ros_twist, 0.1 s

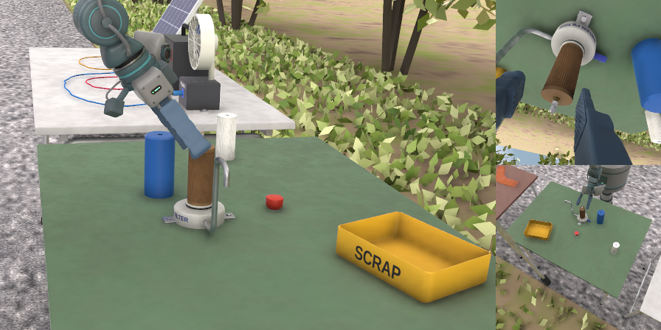R 524 148 938, 57 17 -81, -28 96 0, 66. Camera 477 -971 1250, 13 94 -30, 99 -12 6

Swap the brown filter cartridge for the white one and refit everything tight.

twist: {linear: {x: 0.109, y: 0.022, z: -0.128}, angular: {x: 0.00, y: 0.00, z: 0.00}}
gripper: {position: 0.066}
